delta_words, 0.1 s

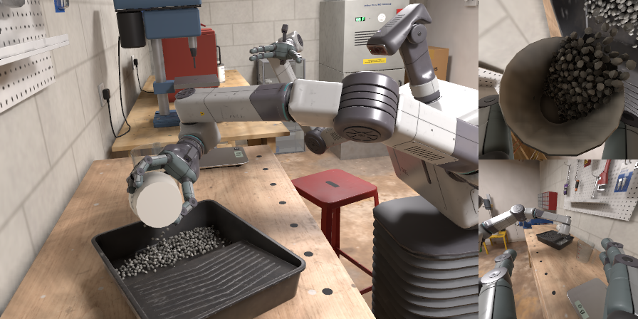R 105 158 1343, -32 7 -94, -94 -13 31, 126, tips 0 -75 146, 12 74 147, -12 74 147. L -170 325 696, -30 27 -92, 67 74 0, 78, tips 0 50 145, 12 -45 146, -12 -45 147. Camera 477, -2 34 94, 100 6 0

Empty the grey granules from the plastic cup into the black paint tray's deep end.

R right 1 away 1 tipaway 0 L left 39 up 3 near 23 tipnear 2 cw 1 close 15t500483499i500512499m500512499
